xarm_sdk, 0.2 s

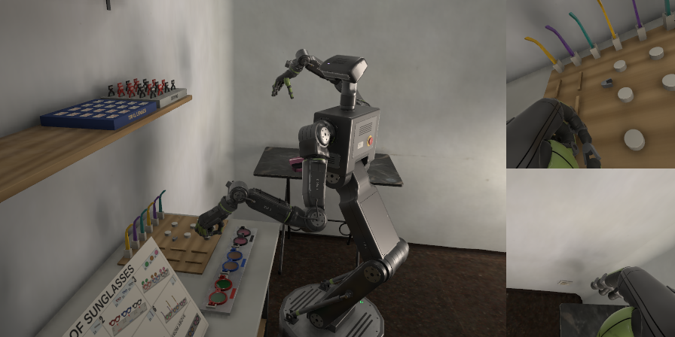R 481 -178 453, 0 0 -100, 100 0 0, 96, tips 15 -12 123, 21 106 124, 4 106 125, -13 107 122, -28 104 102. L 233 603 48, 11 -8 -99, -63 -78 -1, 9, tips 18 -29 106, 18 -62 108, 7 -44 69, -10 -41 62, -22 -40 56. Base. Camera -700 1477 782, 60 -72 -34, -77 -64 1
right.set_servo_cartesian([480.6, -177.8, 452.6, -179.9, 0.0, 90.0])
right.set_gripper_position(850)
right.move_thumb(14.9, -12.0, 123.1)
right.move_index(21.1, 105.6, 124.2)
right.move_middle(3.9, 106.3, 125.3)
right.move_ring(-12.5, 106.7, 121.6)
right.move_little(-28.2, 104.4, 102.2)
left.set_servo_cartesian([233.3, 602.9, 47.8, -179.5, -7.6, -39.2])
left.set_gripper_position(80)
left.move_thumb(18.0, -29.0, 106.2)
left.move_index(17.8, -62.0, 108.0)
left.move_middle(6.6, -44.2, 69.4)
left.move_ring(-9.8, -40.8, 61.9)
left.move_little(-21.5, -39.9, 56.1)
base.move(0.0, 0.0, 0.0)

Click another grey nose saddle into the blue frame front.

right.set_servo_cartesian([480.2, -177.6, 452.8, -179.9, 0.0, 90.0])
left.set_servo_cartesian([182.7, 613.1, 47.6, -179.6, -7.6, -50.2])
left.set_gripper_position(59)
left.move_thumb(17.8, -30.0, 105.4)
left.move_index(18.8, -60.1, 107.0)
left.move_middle(6.6, -44.2, 69.3)
left.move_ring(-9.8, -41.0, 62.4)
left.move_little(-21.3, -39.9, 56.0)
base.move(-0.1, 0.1, 0.0)
